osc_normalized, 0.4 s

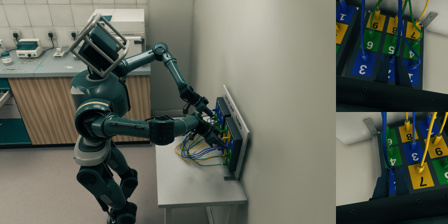R 608 -167 186, 70 -1 -71, 1 100 0, 12. L 605 91 187, 70 1 -71, -1 100 0, 12. Base. Camera 272 -1084 1016, 6 82 -56, 100 -7 1

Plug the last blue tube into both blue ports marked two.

[0.015, 0.004, 0.004, 0.000, 0.000, 0.000, 0.99, 0.017, -0.003, -0.001, 0.005, -0.001, -0.011, 1.00, 0.000, 0.000, 0.000]
